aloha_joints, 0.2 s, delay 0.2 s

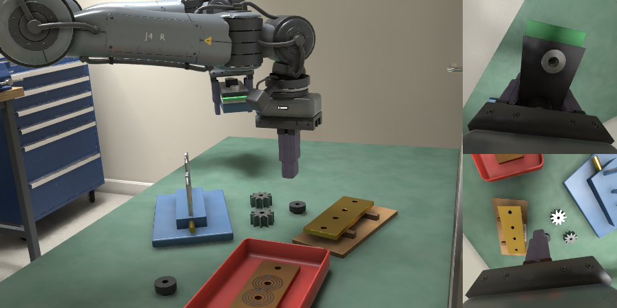R joints 3 -1 -19 84 6 -87 -46, 427 -122 962, 0 0 -100, -85 53 0, 0. L joints -7 -4 8 101 -43 -95 -56, 376 222 1000, 0 0 -100, 100 -1 0, 60. Torso joints 713. Base. Camera 258 -910 1237, 9 95 -29, 99 -11 -6
[-0.119, -0.068, 0.131, 1.761, -0.748, -1.652, -0.976, 0.64, 0.048, -0.022, -0.326, 1.472, 0.109, -1.526, -0.799, 0.00, 0.713, 0.000, 0.000, 0.000]

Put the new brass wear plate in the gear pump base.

[-0.119, -0.072, 0.135, 1.767, -0.749, -1.658, -0.979, 0.54, 0.214, -0.066, -0.221, 1.207, 0.124, -1.429, -0.763, 0.41, 0.713, 0.000, 0.000, 0.000]
